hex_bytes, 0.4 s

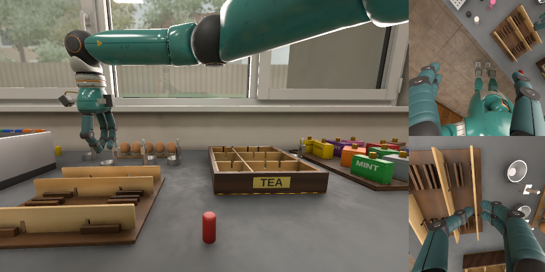R -276 90 400, 0 100 9, -4 -9 100, 13, tips 0 -15 145, 12 15 147, -12 15 147. L -378 -212 71, 0 100 0, 69 0 72, 126, tips 0 75 145, 12 -74 147, -12 -74 147. Base. Head -46 9. Camera 204, 0 16 99, 100 0 0

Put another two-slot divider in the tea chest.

80B7FA81D800800800E48800800800800800800800800800800800800800800800000800800800800800800800800800800800800800800
